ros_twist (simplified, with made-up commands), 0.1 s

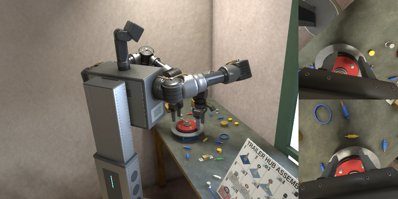R 369 -272 91, 0 0 -100, -100 -1 0, 60. L 379 -105 100, 0 0 -100, 100 -2 0, 59. Base. Camera -995 -839 971, 75 51 -43, 52 -85 -9

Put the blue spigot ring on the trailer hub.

right_twist: {linear: {x: 0.081, y: -0.226, z: -0.063}, angular: {x: 0.00, y: -0.02, z: 0.82}}
right_gripper: {position: 0.069}
left_twist: {linear: {x: 0.214, y: 0.074, z: 0.059}, angular: {x: 0.00, y: 0.00, z: 0.00}}
left_gripper: {position: 0.033}
cmd_vel: {linear: {x: 0.000, y: 0.000}, angular: {z: 0.00}}
